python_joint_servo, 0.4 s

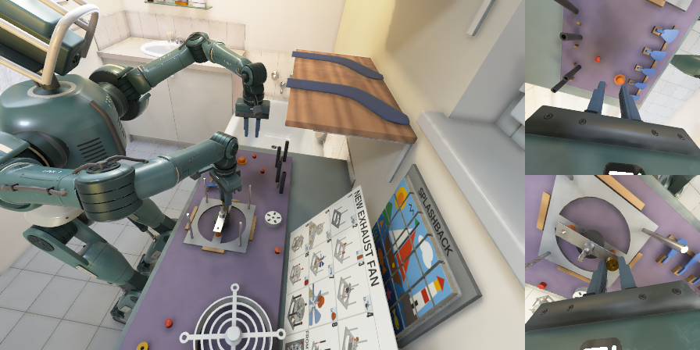R joints 105 12 -109 86 -74 76 -156, 468 -6 81, 0 0 -100, -71 70 0, 21. L joints 120 40 -113 88 -68 89 -42, 504 228 189, 0 1 -100, -99 -10 0, 26. Torso joints 327. Base. Camera 622 -532 675, -6 75 -66, 99 15 7
right.servo_j([1.834, 0.203, -1.900, 1.496, -1.285, 1.329, -2.717])
right.gripper.move(0.021)
left.servo_j([2.087, 0.702, -1.971, 1.529, -1.193, 1.547, -0.726])
left.gripper.move(0.026)
torso.move(0.327)
base.move(0.000, 0.000, 0.000)

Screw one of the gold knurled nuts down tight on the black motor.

right.servo_j([1.821, 0.201, -1.908, 1.496, -1.296, 1.316, -2.715])
right.gripper.move(0.018)
